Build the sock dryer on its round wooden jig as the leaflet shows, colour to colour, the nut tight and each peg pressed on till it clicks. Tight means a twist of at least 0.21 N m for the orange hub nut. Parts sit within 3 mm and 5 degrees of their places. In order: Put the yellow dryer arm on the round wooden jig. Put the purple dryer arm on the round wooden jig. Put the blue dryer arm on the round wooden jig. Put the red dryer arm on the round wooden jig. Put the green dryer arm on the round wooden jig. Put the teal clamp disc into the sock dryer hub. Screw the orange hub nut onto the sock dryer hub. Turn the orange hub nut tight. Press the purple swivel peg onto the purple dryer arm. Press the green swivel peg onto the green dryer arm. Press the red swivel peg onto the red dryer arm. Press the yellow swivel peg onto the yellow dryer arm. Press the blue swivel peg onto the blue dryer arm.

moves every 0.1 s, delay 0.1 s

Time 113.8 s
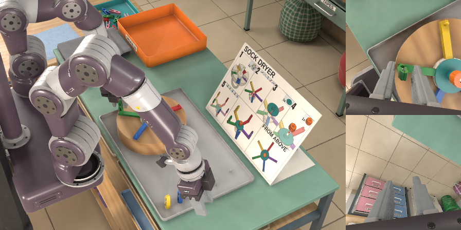C545 R523776447528596492537497593033e460672465 L456818586508595530598497482030e428698563

hold
hold
L499488500
L500476499
L505470493496496499500
L512471484492491498494
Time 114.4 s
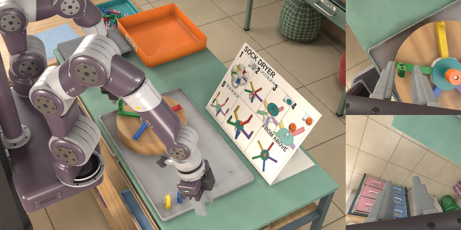C545 R523776447528596492537497593033e460672465 L456813586508595530598497482030e427694562

L522484470490490499500
L531498458489489500500
L536508453489489501500
L537512452490490500500
L536512452491490500500
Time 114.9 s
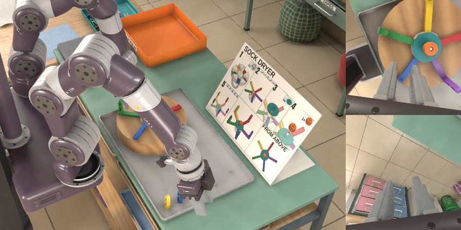C545 R523776447528596492537497593033e460672465 L469807568505599514600494502024e442685558

L535511452491490499500
L535512451491490498500
L536512450491490498500
L536511450491490498500
L537511451490490497500
